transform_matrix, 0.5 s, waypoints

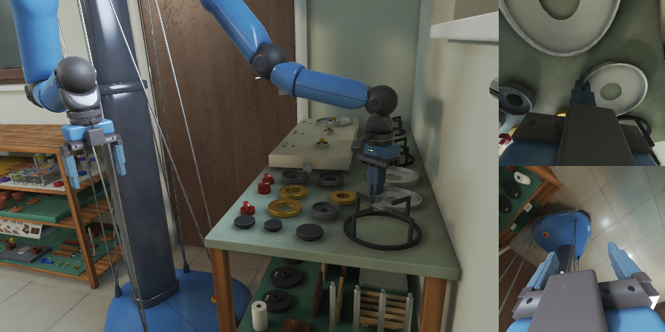R 215 -220 129, 0 0 -100, 0 -100 0, 94. L 602 323 15, 0 0 -100, 97 -24 0, 3. Base. Camera 1010 -464 384, -71 63 -32, 68 73 -7
right matrix: 1.000 0.000 0.000 0.215 0.000 -1.000 0.000 -0.220 0.000 0.000 -1.000 0.129; gripper: 0.094
left matrix: 0.238 0.971 -0.002 0.602 0.971 -0.238 -0.005 0.323 -0.005 -0.001 -1.000 0.015; gripper: 0.003
base: 0.000 0.000 0.000

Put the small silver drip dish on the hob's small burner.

left matrix: 0.326 0.945 0.004 0.476 0.945 -0.326 0.002 0.419 0.004 0.003 -1.000 0.116; gripper: 0.000
